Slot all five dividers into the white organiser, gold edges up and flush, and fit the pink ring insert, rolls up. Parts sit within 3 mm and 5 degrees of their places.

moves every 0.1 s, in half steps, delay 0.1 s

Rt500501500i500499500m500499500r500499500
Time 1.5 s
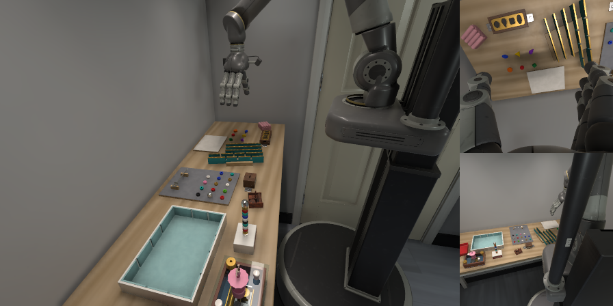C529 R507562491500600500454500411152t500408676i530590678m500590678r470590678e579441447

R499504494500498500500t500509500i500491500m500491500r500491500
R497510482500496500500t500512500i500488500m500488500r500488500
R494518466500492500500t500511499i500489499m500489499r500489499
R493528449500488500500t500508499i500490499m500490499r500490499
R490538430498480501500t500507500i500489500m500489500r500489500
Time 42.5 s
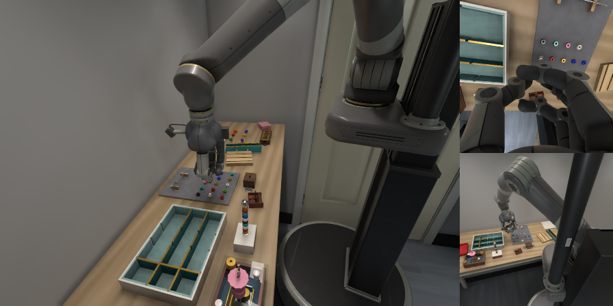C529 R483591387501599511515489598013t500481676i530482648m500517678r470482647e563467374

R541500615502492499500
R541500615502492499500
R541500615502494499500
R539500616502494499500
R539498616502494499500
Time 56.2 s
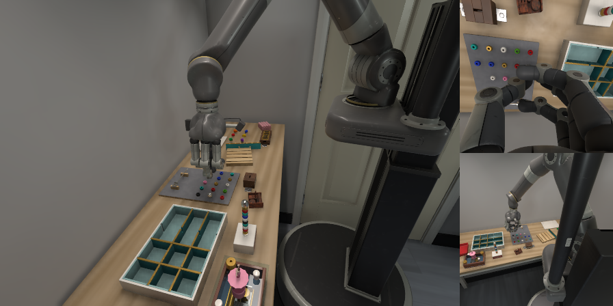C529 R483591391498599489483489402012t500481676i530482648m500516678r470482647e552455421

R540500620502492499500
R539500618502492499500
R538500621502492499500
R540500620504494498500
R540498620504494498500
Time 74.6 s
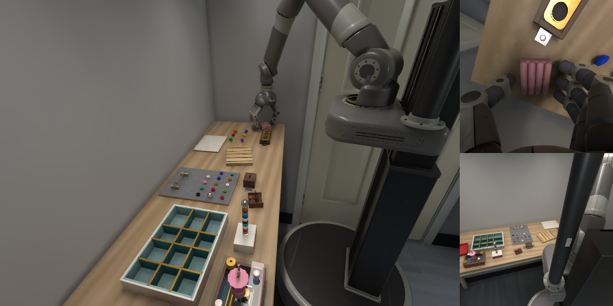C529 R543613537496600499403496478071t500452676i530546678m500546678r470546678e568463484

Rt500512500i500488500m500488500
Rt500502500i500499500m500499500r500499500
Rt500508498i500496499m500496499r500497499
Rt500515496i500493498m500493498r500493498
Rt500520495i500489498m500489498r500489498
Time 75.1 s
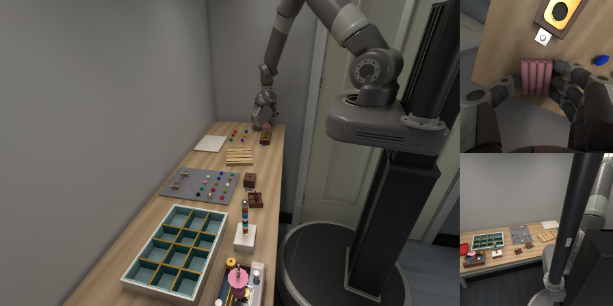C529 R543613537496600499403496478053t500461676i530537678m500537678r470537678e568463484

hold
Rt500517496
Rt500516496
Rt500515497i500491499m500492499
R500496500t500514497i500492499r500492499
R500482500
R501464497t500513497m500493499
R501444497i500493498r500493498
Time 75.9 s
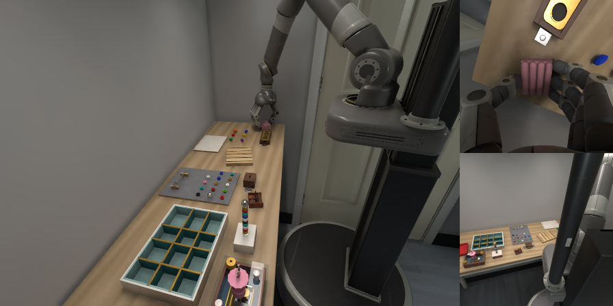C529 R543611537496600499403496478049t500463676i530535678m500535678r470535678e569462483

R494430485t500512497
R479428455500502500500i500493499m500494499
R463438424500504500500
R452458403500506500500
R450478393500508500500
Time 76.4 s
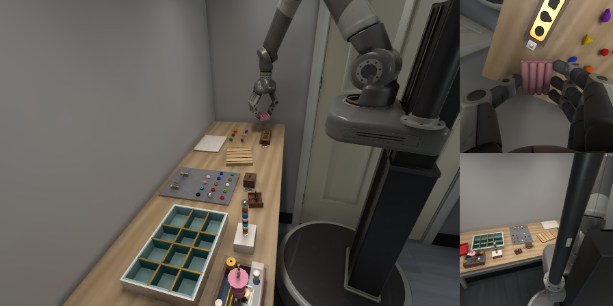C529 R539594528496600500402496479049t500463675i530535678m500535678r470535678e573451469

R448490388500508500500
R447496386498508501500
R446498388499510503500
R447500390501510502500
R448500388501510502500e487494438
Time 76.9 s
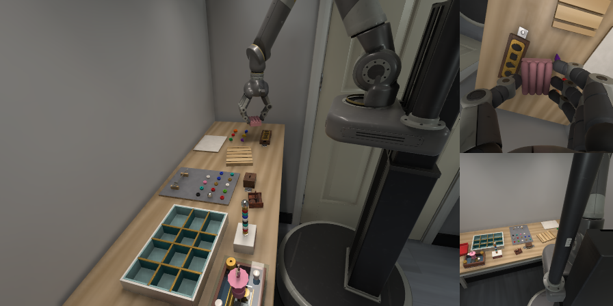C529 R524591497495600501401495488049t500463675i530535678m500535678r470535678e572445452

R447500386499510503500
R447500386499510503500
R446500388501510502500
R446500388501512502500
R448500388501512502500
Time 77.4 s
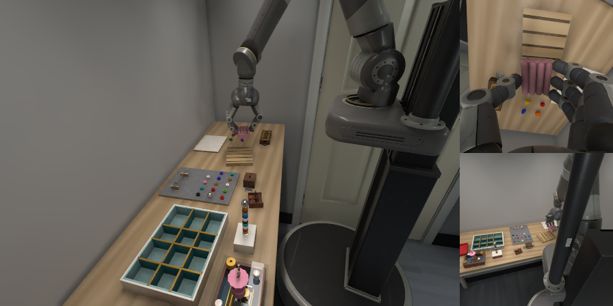C529 R509591466493600503400494497049t500463675i530535678m500535678r470535678e568444436

R448498388501510502500
R448500388501510502500
R448500388501512502500
R446500388501512502500
R448500388499512503500e482524432
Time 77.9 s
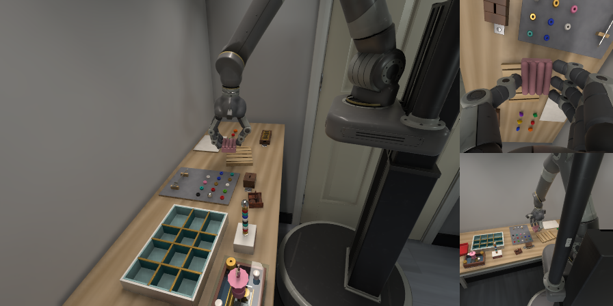C529 R494591435493600506401492509049t500463675i530535678m500535678r470535678e563447419

R448500388499510503500e484526431
R448500388501508502500e481530436
R446500388501508502500e480534439
R446500388502510504500e481536441
R448500388502508504500e481542441
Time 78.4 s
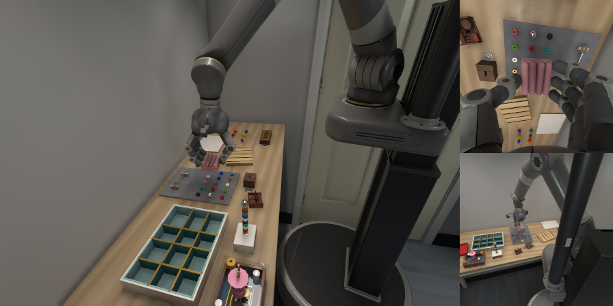C529 R479591404492599507402491518049t500463675i530535678m500535678r470535678e558455401

R448500389501506502500
R447504392501506502500
R449510396499506503500
R456518408498504501500
R468526429
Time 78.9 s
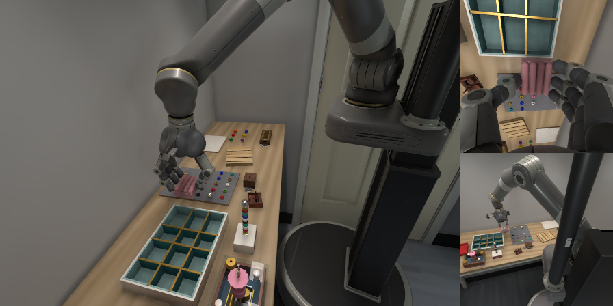C529 R465592373492599509404490525049t500463675i530535678m500535678r470535678e551469385

R479532455499500503500
R490532481
R498524496
hold
R502502504
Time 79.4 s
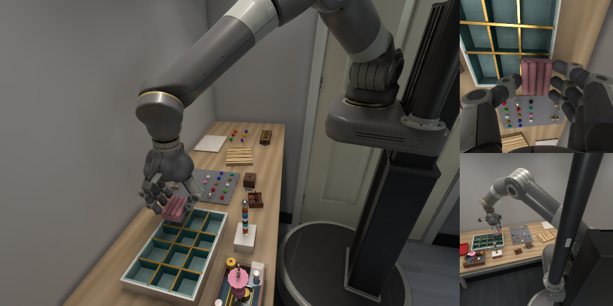C529 R459600362491599509404489526049t500463675i530535678m500535678r470535678e546480379

hold
hold
hold
R500500500
R500504500
R501510502501500502500
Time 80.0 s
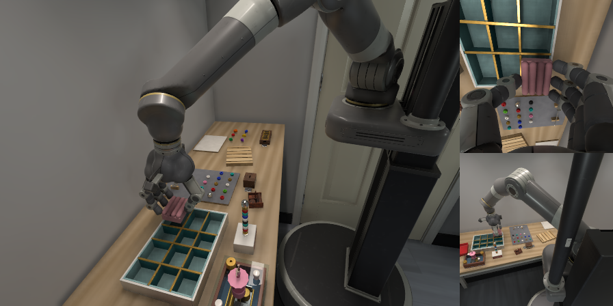C529 R459600362491599509404489526049t500463675i530535678m500535678r470535678e546479380

R502512504
R501510502
R498510501498500501500
R499510498i500493498m500493498r500494499
R505506496
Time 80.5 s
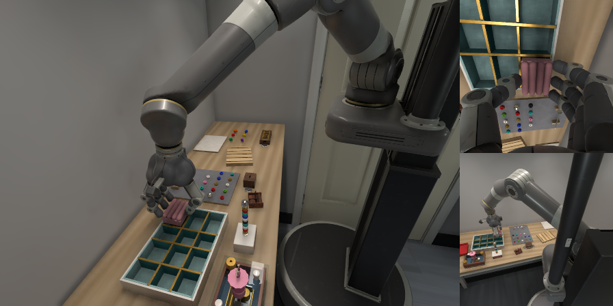C529 R459603363490599509404488526049t500463675i530535678m500535678r470535678e546480379

R504504494497500499500
R502504499494500496500
R497506503491500495500
R497506503489500494500
R498506505489500494500
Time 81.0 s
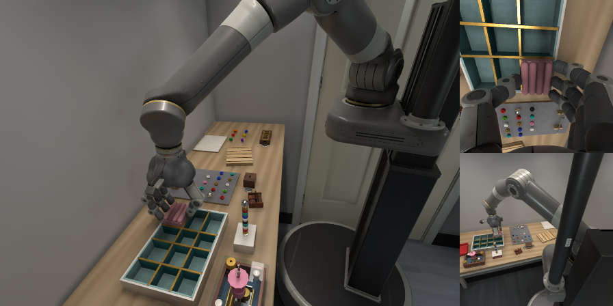C529 R460605362493600504404492527049t500463675i530535678m500535678r470535678e544481381

R500508504
R499508503
R500504500
hold
hold
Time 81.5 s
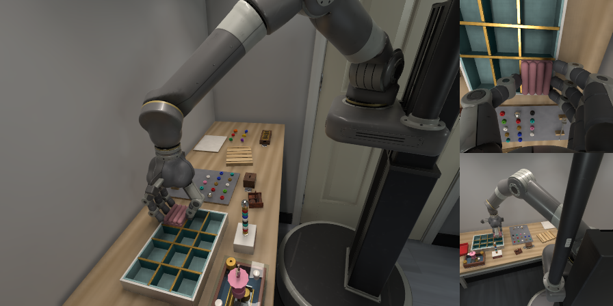C529 R459607362495600500404495527049t500463675i530535678m500535678r470536678e541482384

Rt500508498i500495499m500496499r500496499
Rt500501500i500499500m500499500r500499500
Rt500499500i500501500m500501500r500501500
Rt500498500i500503500m500503500r500503500
Rt500497500i500504500m500504500r500504500
Rt500495500i500506500m500506500r500506500
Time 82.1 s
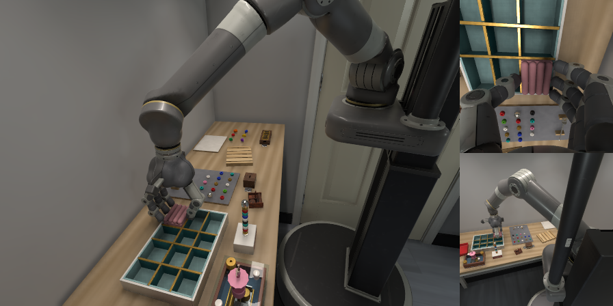C529 R459607363495600500404495527053t500461676i530537678m500537678r470538678e541482384

Rt500495500m500504500r500504500
Rr500503500
hold
hold
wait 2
R500488500
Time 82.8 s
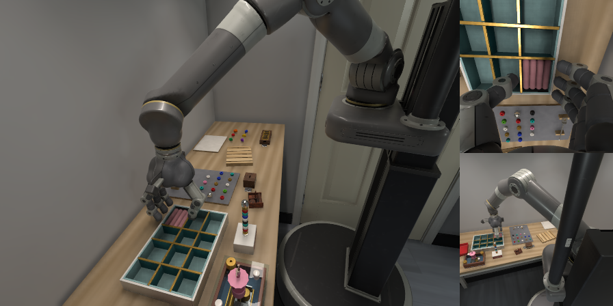C529 R459607363495600500404495527062t500456676i530542678m500542678r470542678e541482384

R500472500
R501452502
R501436502
R501416497
R502404488501500497500
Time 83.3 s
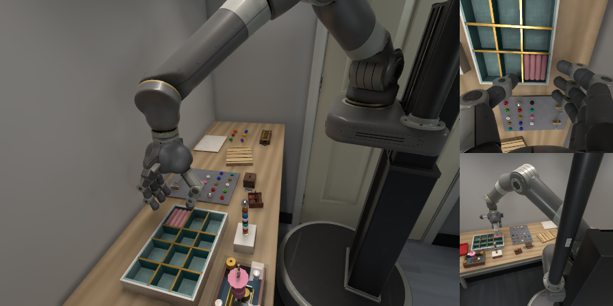C529 R459595363495600500404495527063t500456676i530542678m500542678r470542678e544476386

R505402465500500496500
R508414438501500493500
R512446417
R513476408500500496500
R512494417
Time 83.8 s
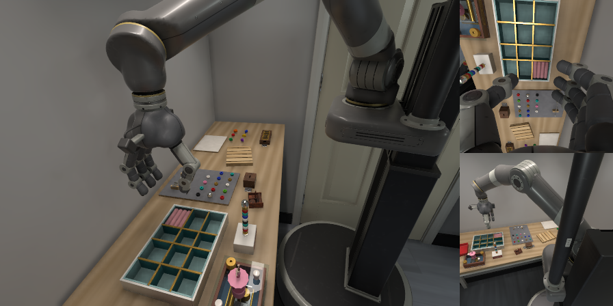C529 R461573348498600500404498527063t500456676i530542678m500542678r470542678e549472384

R510500433
R508502453
R505500470499500498500
R501500487
hold
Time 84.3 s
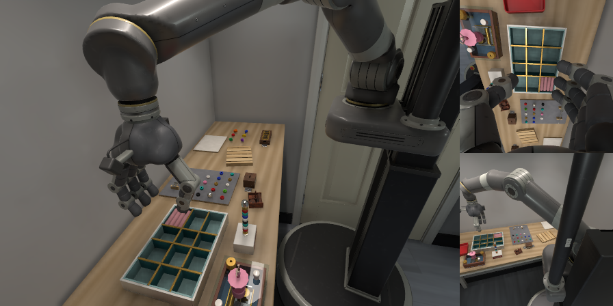C529 R463573333500600500404500527063t500456676i530542678m500542678r470542678e549479377

hold
hold
hold
hold
hold
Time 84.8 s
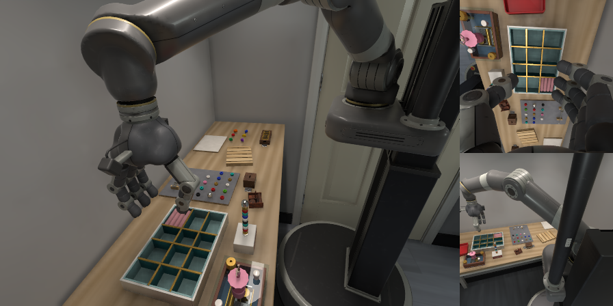C529 R463573333500600500404500527063t500456676i530542678m500542678r470542678e548479377

hold
hold
hold
hold
hold
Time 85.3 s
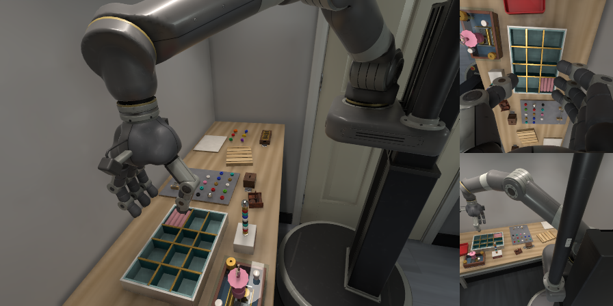C529 R463573333500600500404500527063t500456676i530542678m500542678r470542678e548479377

done
